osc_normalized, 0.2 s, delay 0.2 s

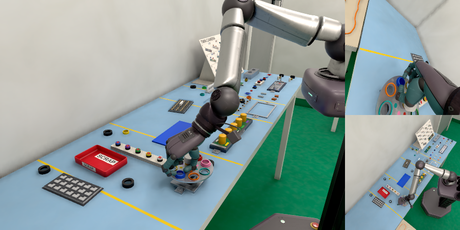R 525 335 55, 11 -10 -99, 82 56 4, 11, tips 18 29 106, 18 64 108, 6 45 63, -10 43 56, -22 42 51. Base. Camera 420 962 517, 18 -90 -41, -98 -19 0

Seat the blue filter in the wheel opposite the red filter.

[0.001, 0.000, 0.003, 0.000, 0.000, 0.000, 1.00, 0.001, 0.009, -0.002, 0.002, -0.007, -0.002, 0.000, 0.000, 0.000, 0.000, 0.000, 0.000, -0.002, 0.003, -0.006, 0.000, 0.000, 0.000]
